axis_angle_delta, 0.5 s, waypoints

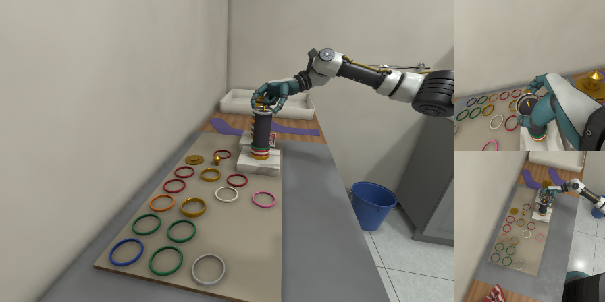R 550 -565 230, 41 66 -63, 89 -45 11, 63, tips 16 8 124, 24 86 126, 6 87 126, -10 41 62, -21 40 56. Base. Camera 577 180 438, 11 -88 -45, -99 -14 2

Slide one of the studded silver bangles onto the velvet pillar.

position: 0.0 0.0 -6.1; rotation: 0.81 0.51 0.28 0.2; gripper: 4.9; thumb: 0.0 0.3 0.0; index: 0.0 0.0 0.0; middle: 0.0 -0.2 0.0; ring: 0.0 0.0 0.0; little: 0.0 0.0 0.0
base: 0.0 0.0 0.0
